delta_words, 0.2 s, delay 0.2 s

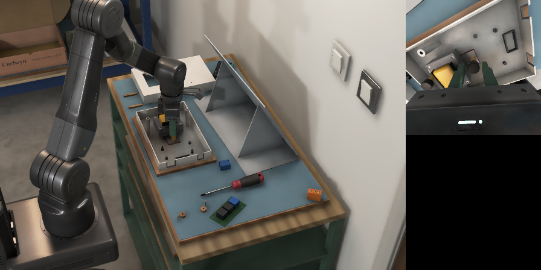R -86 1288 1487, 0 100 0, 1 0 -100, 34. Base. Camera 1370, 1 66 75, 100 -1 0

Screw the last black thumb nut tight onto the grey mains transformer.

R up 1 ccw 51 B500500500
